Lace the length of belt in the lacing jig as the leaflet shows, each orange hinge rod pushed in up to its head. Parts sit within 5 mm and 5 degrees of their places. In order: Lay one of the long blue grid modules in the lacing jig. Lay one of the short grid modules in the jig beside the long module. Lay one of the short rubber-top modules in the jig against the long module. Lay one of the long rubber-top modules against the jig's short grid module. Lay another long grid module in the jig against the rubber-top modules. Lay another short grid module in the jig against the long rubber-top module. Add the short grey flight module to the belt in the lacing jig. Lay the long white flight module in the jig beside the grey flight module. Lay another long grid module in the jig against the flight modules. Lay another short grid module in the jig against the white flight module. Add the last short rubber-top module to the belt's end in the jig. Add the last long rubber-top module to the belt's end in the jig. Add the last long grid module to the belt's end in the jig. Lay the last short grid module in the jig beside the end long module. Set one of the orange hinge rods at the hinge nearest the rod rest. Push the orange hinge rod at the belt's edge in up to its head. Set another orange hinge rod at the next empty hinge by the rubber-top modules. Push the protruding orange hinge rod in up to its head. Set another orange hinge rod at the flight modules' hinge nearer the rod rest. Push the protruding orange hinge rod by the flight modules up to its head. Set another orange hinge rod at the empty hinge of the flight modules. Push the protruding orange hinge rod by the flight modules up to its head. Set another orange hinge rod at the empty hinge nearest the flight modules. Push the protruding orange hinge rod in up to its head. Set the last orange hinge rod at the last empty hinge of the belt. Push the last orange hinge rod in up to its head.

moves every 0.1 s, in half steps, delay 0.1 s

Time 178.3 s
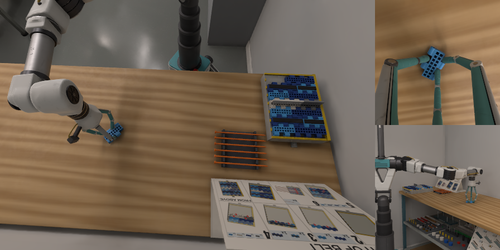C570 R417666302500600500432501574031t500472699i516510699m484510699e400590392

Rt500500501i499499500m501500500
Rt500504499i493496498m507496498
R502494503t500509497i487492495m513493495
R502472503t500513496i484491494m515491494
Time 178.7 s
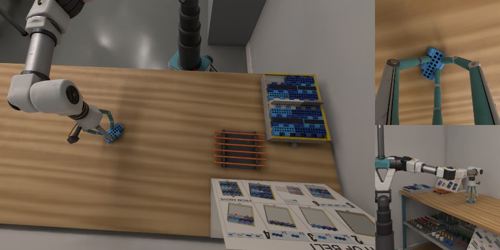C570 R417666302500600500432501574026t500474700i514508700m485508699e400590391

R502444503t500511497
R512410506500502500500e502480490
R529390510500504500500e502476490
R557392521500508500500e504482489
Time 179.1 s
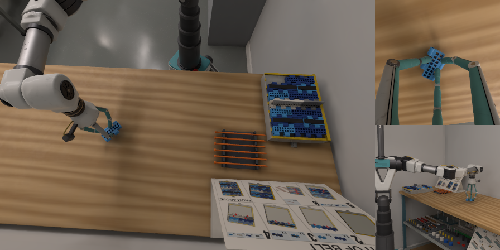C570 R417659302501600499433501574024t500476699i513508699m486508699e399588392

R586408531500510500500e502474490
R611438539500514500500e504470486
R626466545500516500500e507476484
R633486547502518499500e516492475
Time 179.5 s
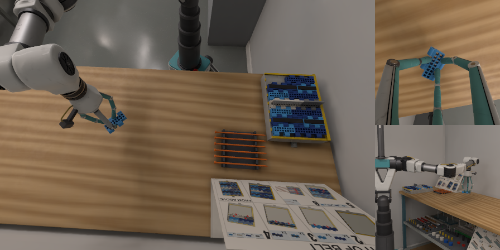C570 R430643306500600499437501578024t500476699i513508699m486508699e399584391

R633494547502518499500
R633496547502518499500
R634498549502518499500
R634498549502518499500e533496455
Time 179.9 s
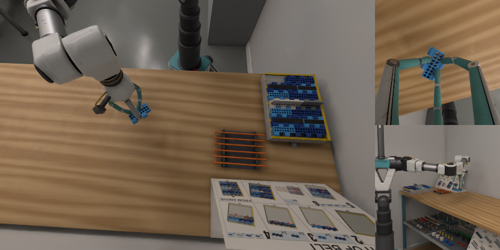C570 R453641314500600499446501584024t500476699i513508699m486508699e401582387

R636498548502518499500e540496448
R634498546500518500500e543492445
R633498547500518500500e551488442
R633496547502518499500
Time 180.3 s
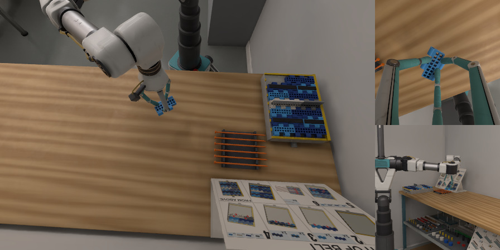C570 R473641321500600499454501589024t500476699i513508699m486508699e408581379

R633496547500518497500
R633496547500518497500
R632498550500518500500
R632498550502518499500
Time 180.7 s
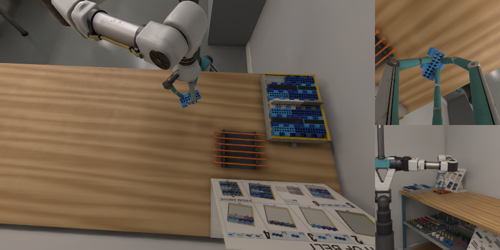C570 R499641329500600499465501594024t500476699i513508699m486508699e419577367

R632498550502518499500
R631496549500518497500
R631496549499518498500
R631496549499518498500i485492494m515493495e612476451
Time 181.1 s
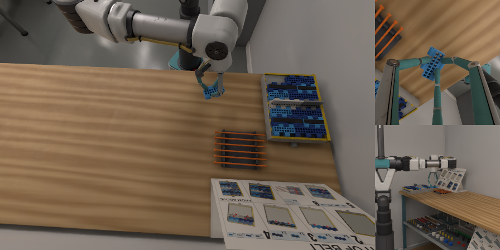C570 R522641337500600499475501597024t500476699i513508699m486508699e435573356

R633498547500518500500e619476456
R633498547500518500500e619476463
R631498549499518498500e626478471
R631496549500518497500
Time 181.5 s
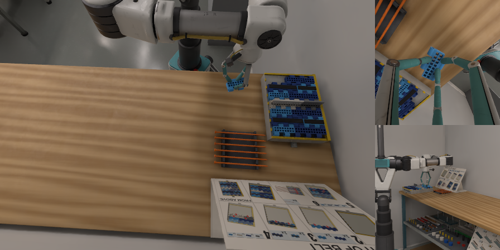C570 R545642345499600499486501599024t500476699i513508699m487508699e457569348

R631496549500518497500
R631496549500518497500
R631498549499518498500
R627506547499516498500
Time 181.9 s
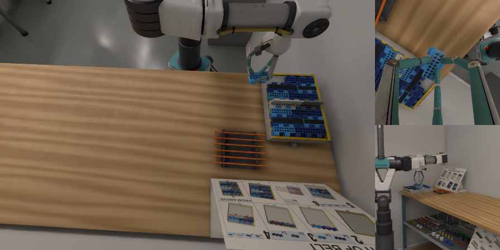C570 R568641352500600499497501600024t500476699i513508699m487508699e480566345

R615518544499516498500
R579538532
R541550519500506500500
R512540506
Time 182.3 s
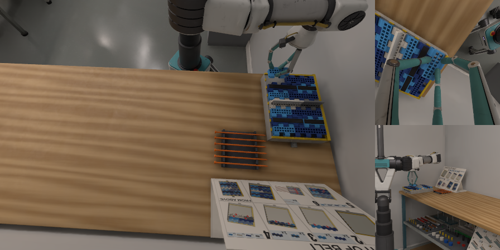C570 R588645359499600499506501600024t500476699i513508699m487508699e501566347

hold
hold
R498498504499500498500
R498498504
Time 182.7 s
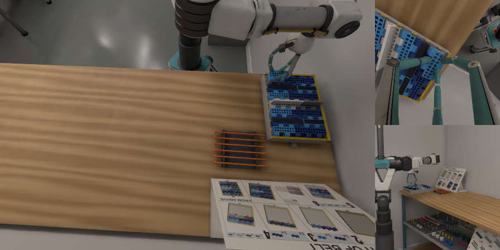C570 R590650360499600499507501600024t500476699i513508699m487508699e503569347

hold
R500498503497500500500t500509498i486493494m513493495
R499502506489500499500t500507498i488494495m511494496
R499508508476502499500t500505499i490495496m509496497e514484504
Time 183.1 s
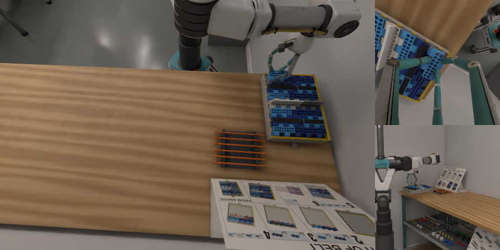C570 R590650360500600499507501600024t500476699i513508699m486508699e502569347

R500512513464502500500t500504499i491496497m508496497
R501514514458502502500i492496497m508497497
R501514514467500503500i493497498m507497498
R503514510478500502500t500503500
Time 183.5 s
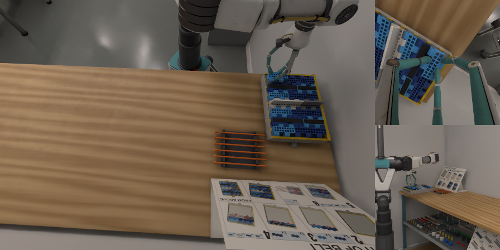C570 R590652360500598481508519598025t500475699i513508699m486508699e506566348

R507510505490500500500m506497498
R507506502i494497498
R506506501m506498498
R501508502
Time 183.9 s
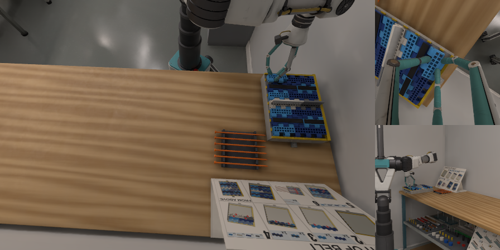C570 R591654360499596472508528596025t500475699i514508699m486508699e510565349

hold
hold
hold
R500498503t500497500i502501500m498501500
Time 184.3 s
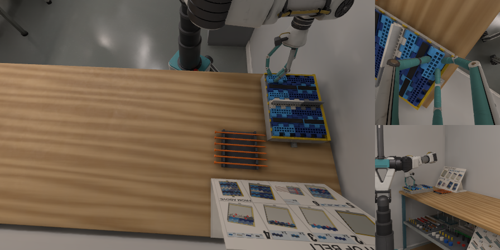C570 R591656360499596472508528596025t500475699i514508699m486508699e511566349

hold
Ri502501500
Rm499501500
hold
